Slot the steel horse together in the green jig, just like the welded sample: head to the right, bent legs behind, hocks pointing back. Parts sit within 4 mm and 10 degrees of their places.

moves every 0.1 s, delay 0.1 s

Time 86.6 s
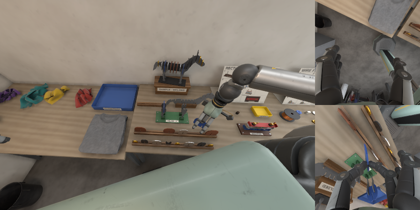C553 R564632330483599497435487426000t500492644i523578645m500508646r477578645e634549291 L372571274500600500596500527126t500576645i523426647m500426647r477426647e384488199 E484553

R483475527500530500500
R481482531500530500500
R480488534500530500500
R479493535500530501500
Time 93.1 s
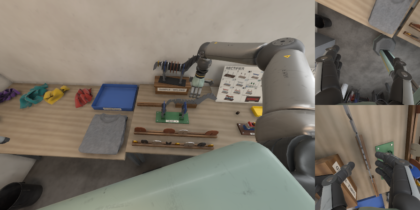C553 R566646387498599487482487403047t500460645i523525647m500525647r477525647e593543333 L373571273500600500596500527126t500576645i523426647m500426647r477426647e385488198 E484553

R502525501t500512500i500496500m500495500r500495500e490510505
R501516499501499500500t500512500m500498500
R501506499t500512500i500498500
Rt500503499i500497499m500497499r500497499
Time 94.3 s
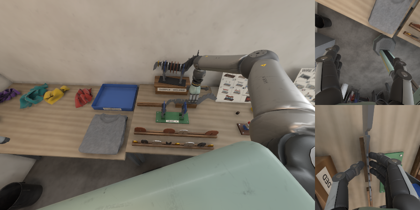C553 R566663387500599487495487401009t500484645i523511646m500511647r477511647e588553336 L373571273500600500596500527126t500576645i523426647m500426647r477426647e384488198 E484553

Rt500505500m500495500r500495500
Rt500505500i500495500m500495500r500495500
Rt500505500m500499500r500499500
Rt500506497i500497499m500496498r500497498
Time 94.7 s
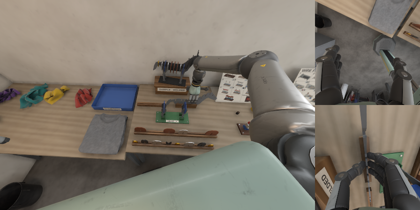C553 R566663387500599488495488401001t500488646i523507647m500507647r477507647e588553336 L373571273500600500596500527126t500576645i523426647m500426647r477426647e385488198 E484553

Rt500514493i500493497m500492496r500492496
Rt500521488i500489494m500487494r500487494
Rm500488494
Rt500521488i500488494m500487494r500487494
Rt500521489
R500497499
R500495499
R500490499
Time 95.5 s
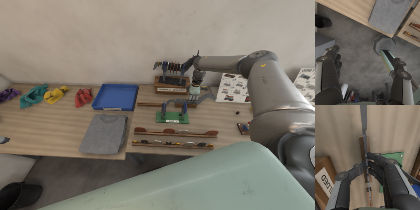C553 R566664387500599487495487401000t500490644i523506646m500506646r477506646e588553335 L373571273500600500596500527126t500576645i523426647m500426647r477426647e385488198 E484553

R500484499
R496475495
R490464490
R483458484
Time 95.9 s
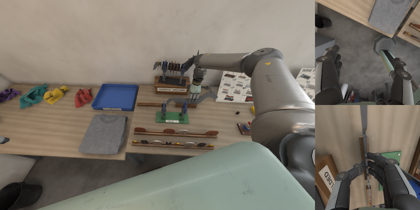C553 R565658386501599487495487401000t500490644i523506646m500505646r477505646e590550334 L373571273500600500596500527126t500576645i523426647m500426647r477426647e384488197 E484553

R478455479
R475456477
R474457477e502475496
R474458477e499470496
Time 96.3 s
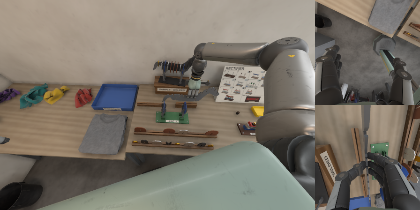C553 R555639378501599488495488401000t500490644i523506646m500505646r477505646e596538331 L373571273500600500596500527126t500576645i523426647m500426647r477426647e384488198 E484553

R474458476e496468496
R473459475e494470496
R472461475e492470496
R473476475e491480499
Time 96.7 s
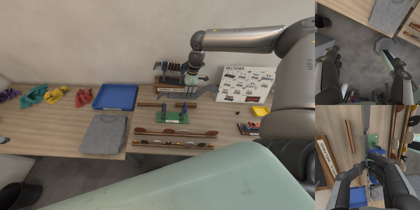C553 R544622368501599488495488401000t500490644i523506646m500505646r477505646e595525328 L373572273500600500596500527126t500576645i523426647m500426647r477426647e384488198 E484553

R475495476e491494503
R483510483499500501500e492505505
R493515493e495508505
R500511499e496507504
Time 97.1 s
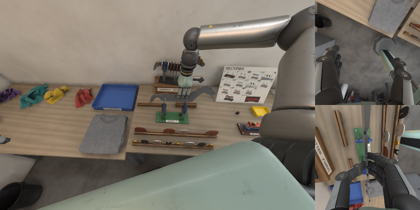C553 R535621360501599488495488401000t500490644i523506646m500505646r477505646e593524330 L373572273500600500596500527126t500576645i523426647m500426647r477426647e385488198 E484553

R501503499e497502502
hold
hold
hold
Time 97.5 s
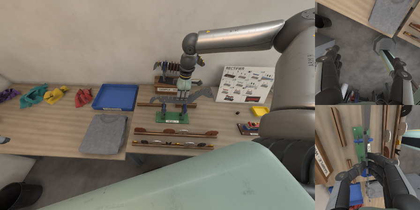C553 R535624360500599487495487401000t500490644i523506646m500505646r477505646e592526330 L373572273500600500596500527126t500576645i523426647m500426647r477426647e384488197 E484553

hold
hold
R501498499
R501498498501500500500
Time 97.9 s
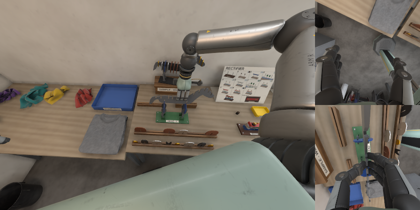C553 R535624360500599487495487401000t500490644i523506646m500505646r477505646e593526330 L373572273500600500596500527126t500576645i523426647m500426647r477426647e385488198 E484553

R500499498
R500498498501499500500
R500498498501499500500
R500499498
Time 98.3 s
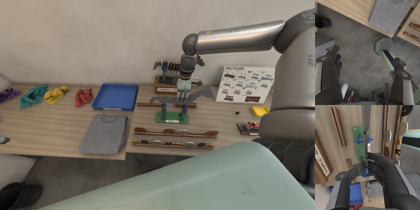C553 R535625359500599488496488401000t500490644i523506646m500505646r477505646e593526330 L373572273500600500596500527126t500576645i523426647m500426647r477426647e384488198 E484553

R500501499501500500500
R500502499
R501503498
R501503498
